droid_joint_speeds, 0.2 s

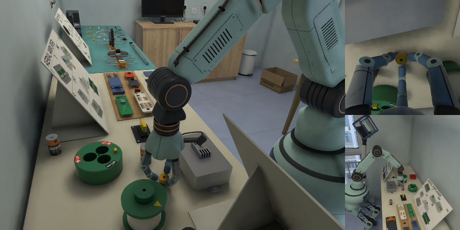R joints -25 24 103 -7 43 -43, 426 203 842, 1 0 -100, 30 95 0, 28, tips 0 -25 147, 18 9 146, -18 9 146. Torso joints 186. Base. Camera 401 634 1287, 2 -86 -51, -100 -6 6

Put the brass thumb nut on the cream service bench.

[-0.02, -0.19, -0.07, 0.03, 0.26, -0.06, 0.56, 0.000, -0.036, -0.003, 0.035, 0.025, 0.000, -0.035, 0.023, -0.001, 0.000, 0.000, 0.000, 0.00]
